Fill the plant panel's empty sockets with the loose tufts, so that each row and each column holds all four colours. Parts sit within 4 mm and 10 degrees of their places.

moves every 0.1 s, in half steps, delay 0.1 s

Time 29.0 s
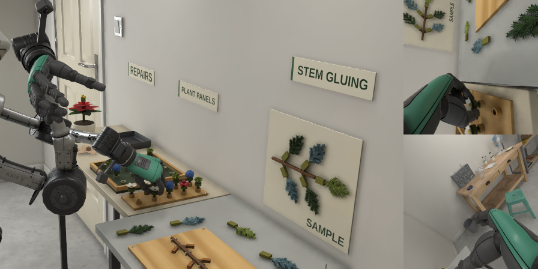C517 R449548467588535469464511407096t515488623i521606624m504606625r487607622l472604602e427612511 L471643586513583554403499524008t515469625i516437626m507456574r490460566l479461559e385612629

L499472502m500500497r500500497
L498452504t502483495m500500497r500500497l501499498
L499440511m500500497l500500498
L502444541m500500497r500500497l500500498
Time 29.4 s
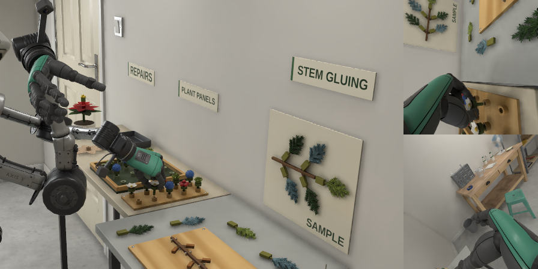C517 R449548467588535469464511407096t515488623i521606624m504606625r487607622l472604602e427612511 L471638586513583554403499524006t515468624i515438625m507456570r490460562l479460556e386610629

L504456578m500500497r500500497l500500498e484476550
L505470597500498500500
L505480603m500500497r500499498l500499498
L505492603
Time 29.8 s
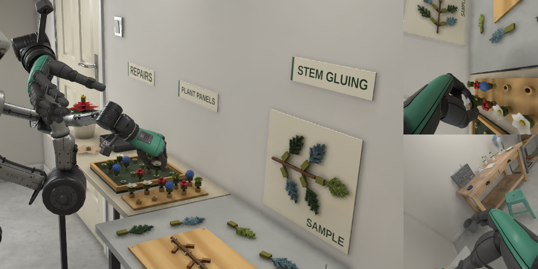C517 R449548467588535469464511407096t515488623i521606624m504606625r487607622l472604602e426612511 L471627600513583554403500523006t515468624i515437625m507456566r490460559l479460553e383605638

L506496604
L506500604m500499498r499499499l500499499
L505502603
L504504600e464490540
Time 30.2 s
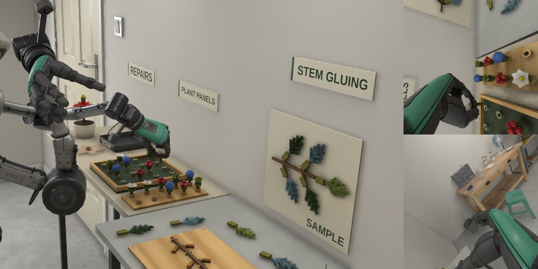C517 R449548466588535469464511407096t515488623i521606624m504606625r487607622l472604602e426612511 L472626623513583554403500523006t515468624i515437625m507456564r490459557l478459552e375605649

L504506596r500499499
L505512583500498500500
L504522564
L502532537
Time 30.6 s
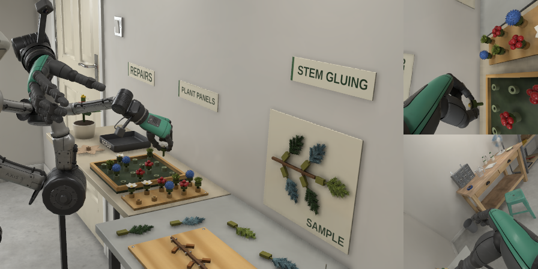C517 R449548467588535469464511407096t515488623i521606624m504606625r487607622l472604602e426612511 L473628643512583554403500523006t515468624i515437625m507455563r490458556l478458551e368604656

L499538511
L498534499
L498522499
L500512500
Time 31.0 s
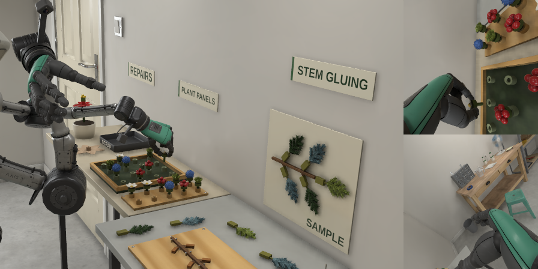C517 R449548467588535469464511407096t515488623i521606624m504606625r487607622l472604602e426612511 L473635648512583554403500522006t515468624i515437625m507455563r490458556l478458551e366606657

hold
hold
hold
L498502499501500494500t501482494i503519494r500499499
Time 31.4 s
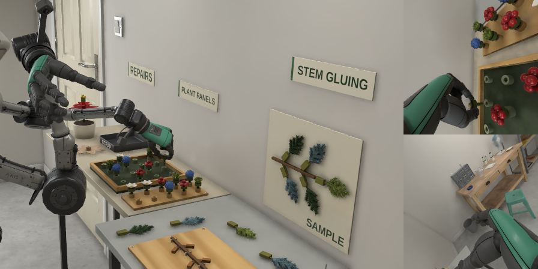C517 R449548467588535469464511407096t515488623i521606624m504606625r487607622l472604602e426612511 L473637648512583554403500522006t515468624i515437625m507455563r490458556l478458551e365607656

L496504498501500489500t501481493i503519493
L496506498502500492500
L498508499
L498508499
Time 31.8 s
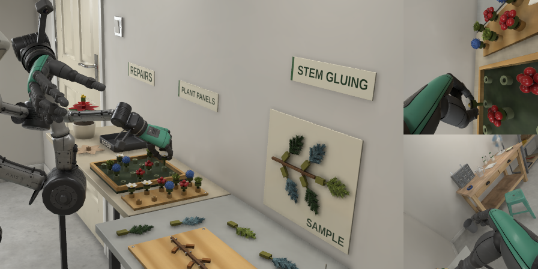C517 R449548467588535469464511407096t515488623i521606624m504606625r487607622l472604602e426612511 L473638648517582555403505522006t515467624i515438625m507455563r490457556l478458551e363608657

L500506500
L500506500
L500508500
L501510498498500499500
